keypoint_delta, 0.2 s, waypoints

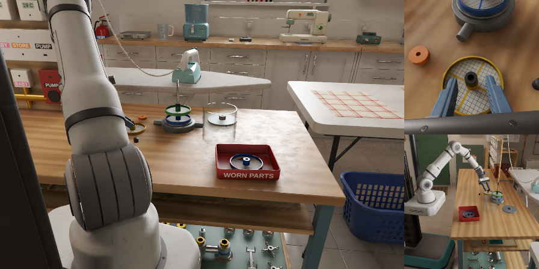R -262 397 940, 65 70 30, 41 1 -91, 38. Base. Camera 431, 1 43 90, 100 -2 0

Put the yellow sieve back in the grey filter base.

R511512506501499495497500503 B500500500
